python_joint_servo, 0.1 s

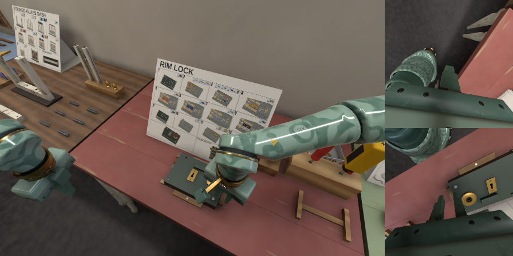R joints 94 27 -110 123 -133 88 -68, 354 -85 76, 1 0 -100, 63 77 1, 22. L joints 76 77 -87 129 -134 93 -77, 358 333 98, 0 0 -100, 98 -21 0, 0. Torso joints 291. Base. Head 0 48. Camera 164 1 565, 67 0 -74, 0 -100 0
right.servo_j([1.634, 0.477, -1.923, 2.140, -2.328, 1.537, -1.183])
right.gripper.move(0.022)
left.servo_j([1.327, 1.352, -1.518, 2.251, -2.347, 1.625, -1.342])
left.gripper.move(0.000)
torso.move(0.291)
base.move(0.000, 0.000, 0.000)
head.move(0.000, 0.838)

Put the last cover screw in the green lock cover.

right.servo_j([1.627, 0.602, -1.883, 2.206, -2.351, 1.603, -0.938])
